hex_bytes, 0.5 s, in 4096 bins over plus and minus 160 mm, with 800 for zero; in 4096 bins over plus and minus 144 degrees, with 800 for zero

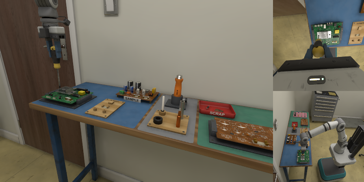R -373 89 727, 0 100 2, 92 1 -38, 33. Base. Camera 294, 1 33 94, 100 -2 0

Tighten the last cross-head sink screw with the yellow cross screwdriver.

7EA81083D7F7804AB5C87800800800
